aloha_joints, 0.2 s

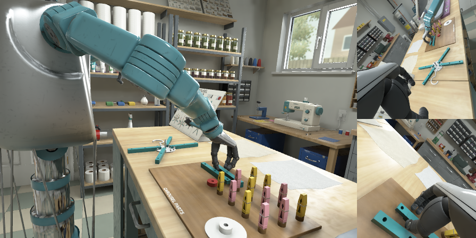R joints 34 70 -58 101 32 -47 64, 456 -425 30, 0 0 -100, 97 -26 0, 24, tips 15 27 124, 21 66 126, 4 66 125. L joints 69 60 -53 127 88 -73 3, 382 172 276, 0 0 -100, -49 87 0, 36, tips 15 -12 112, 15 -82 113, 6 -44 74. Torso joints 432. Base. Camera -95 -855 316, 62 76 -19, 78 -62 5
[1.197, 1.050, -0.926, 2.221, 1.537, -1.268, 0.047, 0.37, 0.015, -0.012, 0.112, 0.015, -0.082, 0.113, 0.006, -0.044, 0.074, 0.592, 1.226, -1.017, 1.763, 0.559, -0.824, 1.114, 0.25, 0.015, 0.027, 0.124, 0.021, 0.066, 0.126, 0.004, 0.066, 0.125, 0.432, 0.000, 0.000, 0.000]

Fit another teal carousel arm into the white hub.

[1.197, 1.051, -0.926, 2.222, 1.537, -1.268, 0.047, 0.37, 0.014, -0.011, 0.112, 0.015, -0.082, 0.113, 0.006, -0.044, 0.075, 0.595, 1.219, -1.018, 1.752, 0.561, -0.820, 1.107, 0.25, 0.015, 0.027, 0.124, 0.021, 0.066, 0.126, 0.004, 0.066, 0.125, 0.432, 0.000, 0.000, 0.000]
